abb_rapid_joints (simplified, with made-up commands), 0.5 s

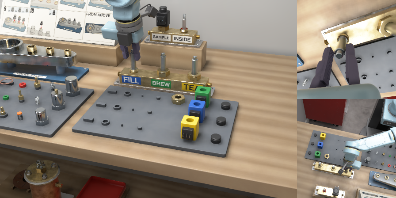R joints 0 70 -66 72 52 81 96, 666 -307 89, 24 -2 -97, -10 -99 0, 23. Torso joints 502. Camera -237 -680 496, 82 31 -49, 34 -94 -3
MoveAbsJ [-0.3,69.6,-65.9,71.6,52.0,80.6,95.7], v10, fine, tool0;
g_MoveTo 23.1;
Set_torso [502.3];

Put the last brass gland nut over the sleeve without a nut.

MoveAbsJ [4.9,71.0,-67.5,74.8,55.2,80.0,95.3], v200, fine, tool0;
g_MoveTo 42.1;
